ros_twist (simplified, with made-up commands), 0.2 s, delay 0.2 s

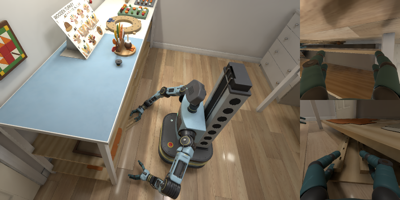R 516 -226 36, 54 81 -24, 83 -56 0, 43, tips 19 -30 131, 19 30 131, -19 50 131, -19 -44 132. L 391 311 91, 86 -40 -31, 42 91 0, 112, tips 19 66 131, 19 -66 131, -19 -66 131, -19 66 131. Base. Camera 324 738 1468, 3 -66 -75, -99 -14 8

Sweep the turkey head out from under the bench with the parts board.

right_twist: {linear: {x: -0.001, y: 0.016, z: 0.000}, angular: {x: 0.00, y: 0.00, z: 0.07}}
right_gripper: {position: 0.044}
right_thumb: {thumb_x: 0.000, thumb_y: 0.000, thumb_z: 0.000}
right_index: {index_x: 0.000, index_y: 0.000, index_z: 0.000}
right_middle: {middle_x: 0.000, middle_y: 0.000, middle_z: 0.000}
right_ring: {ring_x: 0.000, ring_y: 0.000, ring_z: 0.000}
left_twist: {linear: {x: 0.000, y: 0.000, z: 0.000}, angular: {x: 0.00, y: 0.00, z: 0.00}}
left_gripper: {position: 0.112}
left_thumb: {thumb_x: 0.000, thumb_y: 0.000, thumb_z: 0.000}
left_index: {index_x: 0.000, index_y: 0.000, index_z: 0.000}
left_middle: {middle_x: 0.000, middle_y: 0.000, middle_z: 0.000}
left_ring: {ring_x: 0.000, ring_y: 0.000, ring_z: 0.000}
cmd_vel: {linear: {x: 0.000, y: 0.000}, angular: {z: 0.00}}
